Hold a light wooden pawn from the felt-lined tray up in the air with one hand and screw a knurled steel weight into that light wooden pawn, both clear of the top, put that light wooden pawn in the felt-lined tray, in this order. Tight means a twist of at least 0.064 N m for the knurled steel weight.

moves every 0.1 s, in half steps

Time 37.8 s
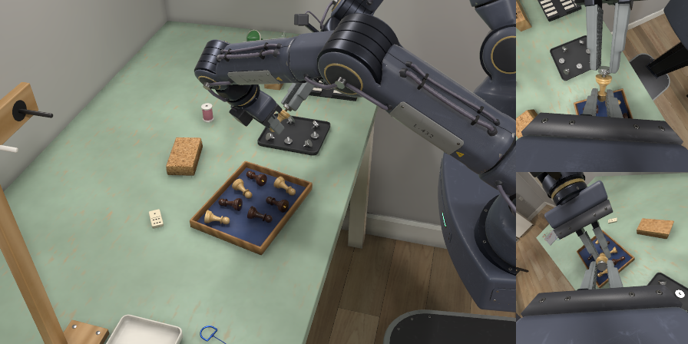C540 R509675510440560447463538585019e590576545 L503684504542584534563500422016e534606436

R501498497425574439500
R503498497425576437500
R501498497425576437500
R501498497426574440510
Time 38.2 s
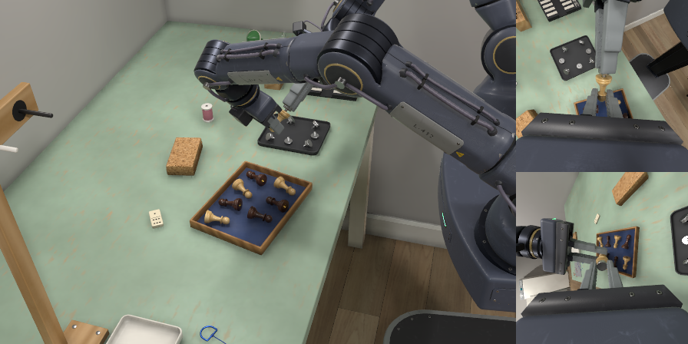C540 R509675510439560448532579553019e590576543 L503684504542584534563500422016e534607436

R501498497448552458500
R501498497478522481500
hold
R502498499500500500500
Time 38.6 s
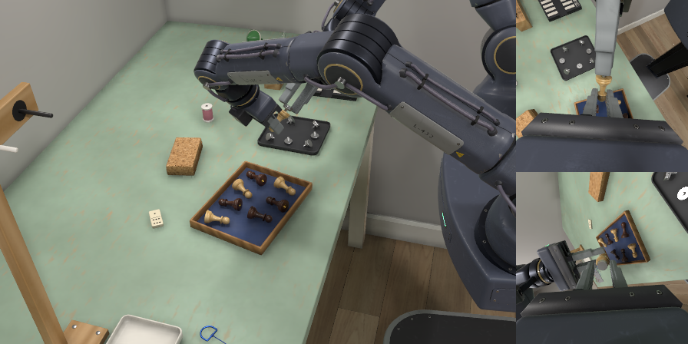C540 R509675509438560448556579524029e590575542 L503684504542584534563500422016e534607436

hold
hold
hold
R501500497532468527500
R501500497560438552500
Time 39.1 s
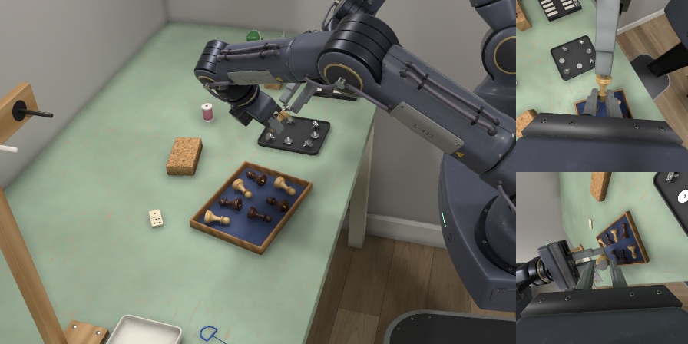C540 R509675509439559448549580534029e590576543 L503684504542584534563500422016e534607436

R501498497575424563500
R503498497575424563500
R503498497575426561500
R504500499575424563500
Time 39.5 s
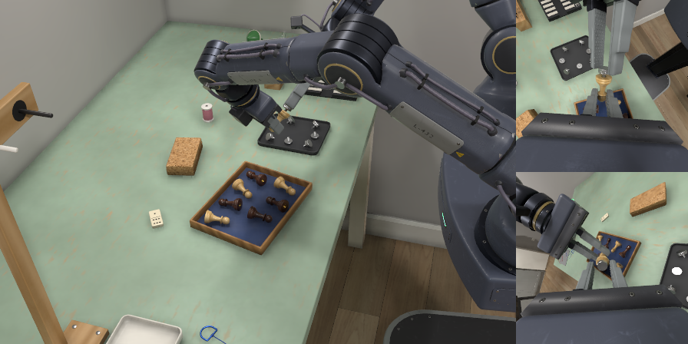C540 R509675509440560447482555582029e590576544 L503684504542584534563500422016e534606436

R501498497576424565500
R502500499575426561500
R504498499575426561500e505506513
R503498497575424561500
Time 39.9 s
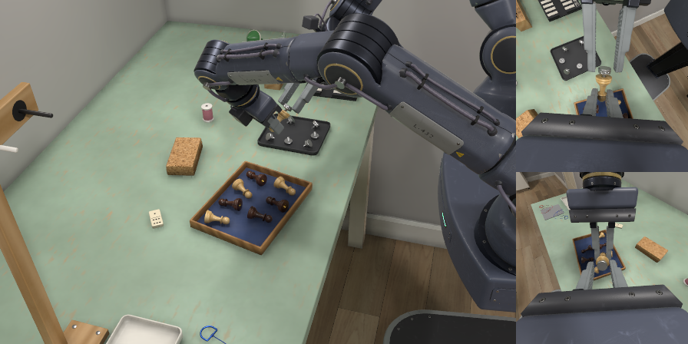C540 R510675509442561447427488567029e591577546 L503684504542584534563500422016e534606436

R502500499575424563500
R501500497576424565500
R502500499573426562500
R501498497575424561500
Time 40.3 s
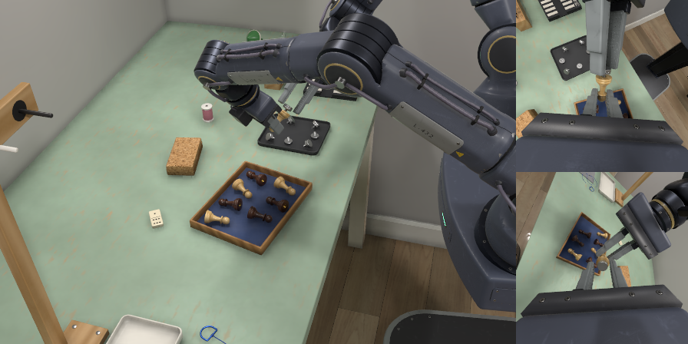C540 R510676509442563448426432501029e592578548 L503684504542584534563500422016e534606436

R502498499575424563500
R501498497574426564500
R502498499575426563500
R501498497575424563500e510516526
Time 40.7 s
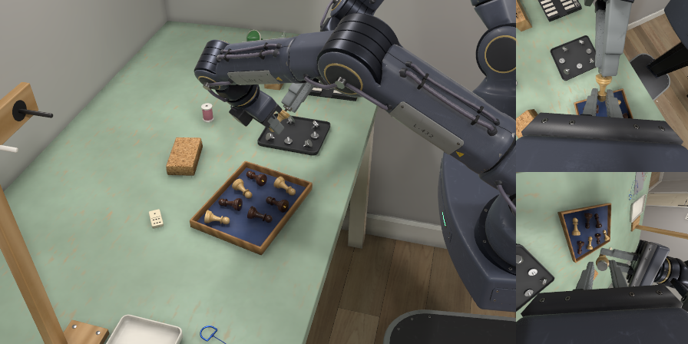C540 R509676510441563450480428433029e594579551 L503684505542584534563500422016e534606436

R501498497575422563500
R502498499575426561500
R501498497575426563500
R501498497575424563500
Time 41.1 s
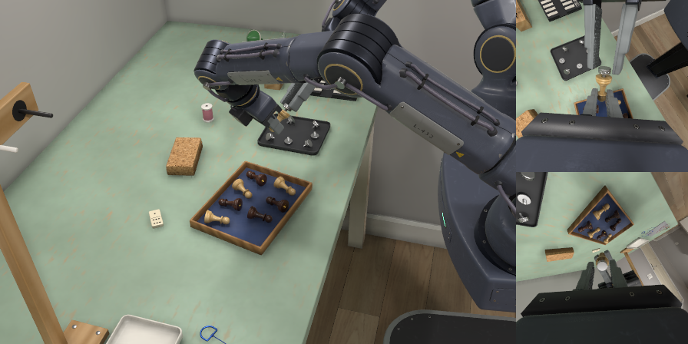C540 R509675510439562451548480415029e597583558 L503684504542584534563500422016e534607436

R501498497575422563500
R501498497575422563500
R501498497574424564500
R503498497574424564500
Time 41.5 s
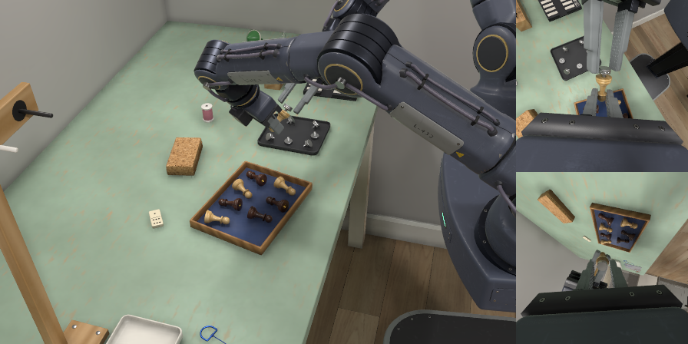C540 R509675510438560450579548461029e599589565 L503684504542584534563500422016e534607436

R503498497571428558500
R503498497569432557492
R501498497545454539500
R502500499520480518500
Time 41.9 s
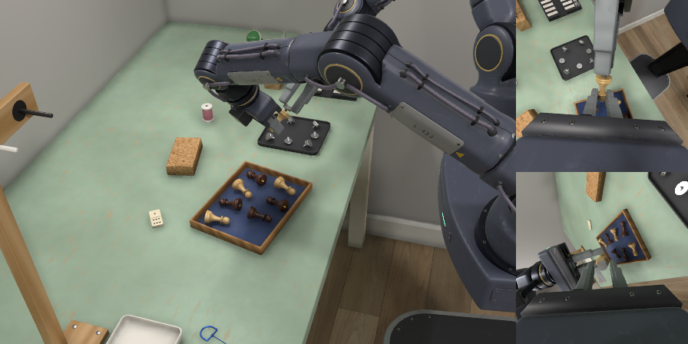C540 R509675510438559448557579523029e601594570 L503684504542584534563500422016e534607436

R501498497
hold
R501498497499500498492
hold
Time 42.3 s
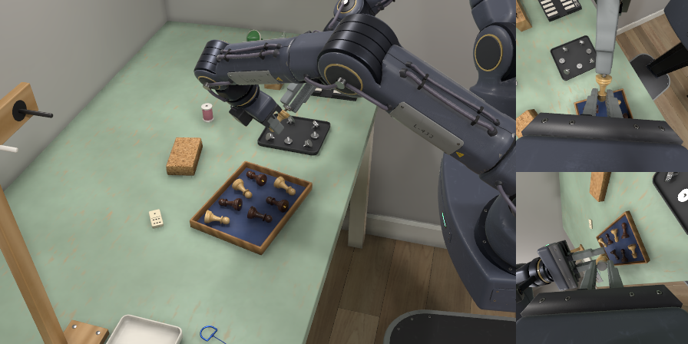C540 R509675510438559448555579525019e601594571 L503684504542584534563500422016e534607436

hold
R501498497497504499500
R501498497475526480492
R503498497447554456500
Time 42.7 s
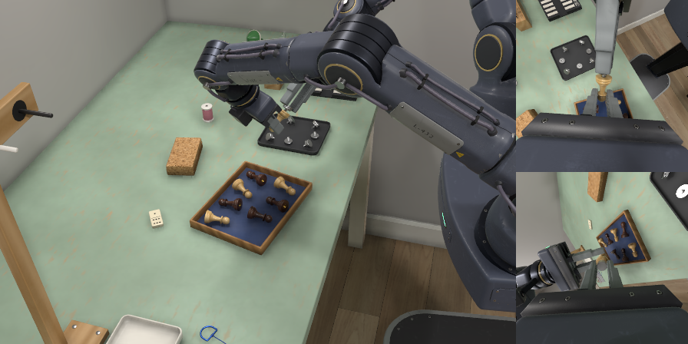C540 R509675510438559448561578516019e601594570 L503684505542584534563500422016e534607436

R501498497430570441500
R502500499427574438500
R502500499427576438500
R504500499425576437500
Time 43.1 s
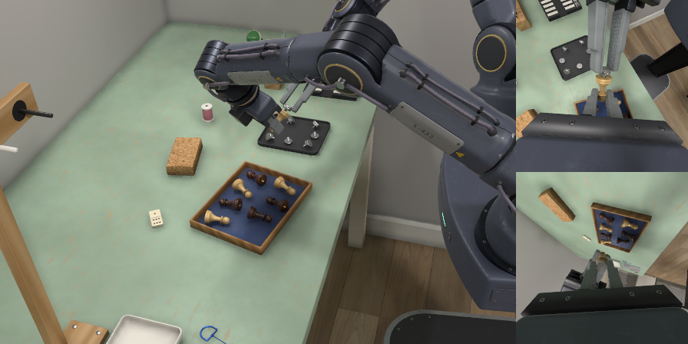C540 R509675510438561450577534446019e599588565 L503684505542584534563500423016e534607436

R503500497425576437500
R501500497427576438500
R501498497425576437500
R502498499425576437500
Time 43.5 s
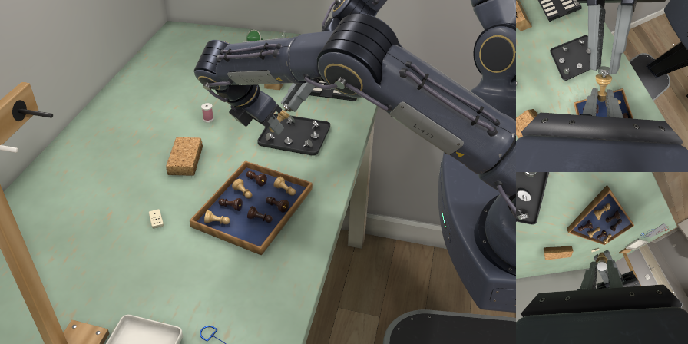C540 R509675510439562450535465413019e596582556 L503684504542584534563500422016e534607436

R502500499426576436500
R503500497427576438500
R503500497425576437500
R503500497427574438500
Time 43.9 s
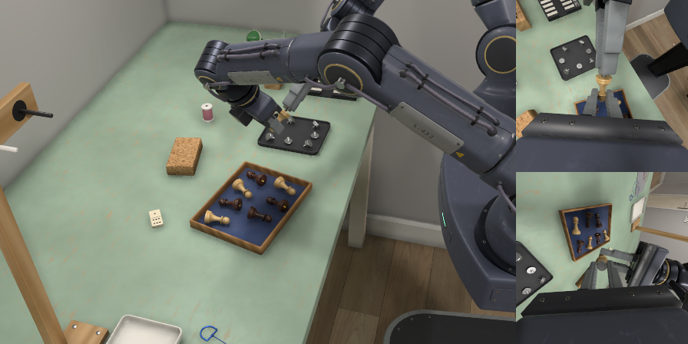C540 R509676510441563449466423446019e594579551 L503684505542584534563500422016e534607436

R501500497426574436500
R503498497426576436500
R503500497426576436500e493498492
R503500497426576436500
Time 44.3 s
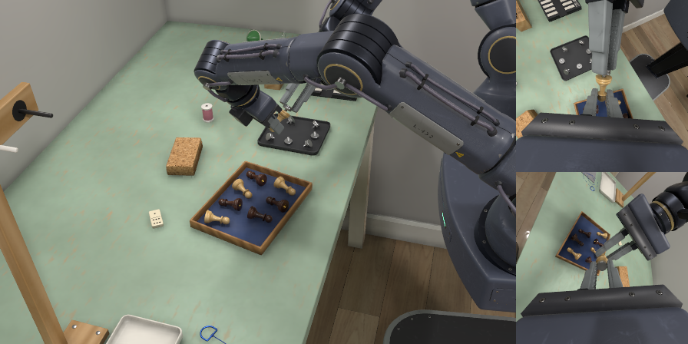C540 R509675509442562448421441518019e592577547 L503684504542584534563500422016e534607436

R503500497425574439500
R503498497425574437500
R503498497426574436500
R501498497426574436500
